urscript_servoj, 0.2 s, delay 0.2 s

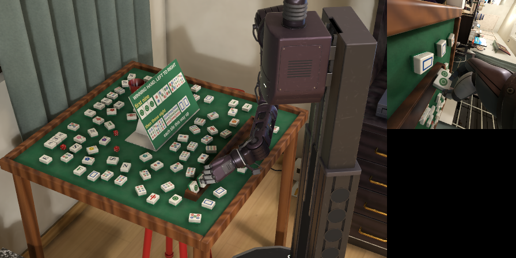R joints -10 25 -67 105 -67 -60 21, 287 -39 62, 69 -48 -54, 57 82 0, 14, tips 13 20 104, 13 55 105, 6 38 53, -9 35 47, -18 35 43. Torso joints 772. Base. Camera 476 1558 1367, -8 -82 -57, -100 10 0
servoj([-0.1795, 0.4385, -1.1684, 1.8266, -1.1719, -1.0465, 0.3625])
rq_move(211)
set_thumb([0.013, 0.020, 0.104])
set_index([0.013, 0.055, 0.105])
set_middle([0.006, 0.038, 0.053])
set_ring([-0.009, 0.035, 0.047])
set_little([-0.018, 0.035, 0.043])
set_torso([0.772])
set_base([0.000, 0.000, 0.0000])

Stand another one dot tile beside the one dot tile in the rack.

servoj([-0.1680, 0.4246, -1.1649, 1.7865, -1.1758, -1.0297, 0.3854])
rq_move(254)
set_thumb([0.015, 0.039, 0.099])
set_index([0.015, 0.039, 0.099])
set_little([-0.018, 0.035, 0.042])
set_base([0.000, 0.000, 0.0002])
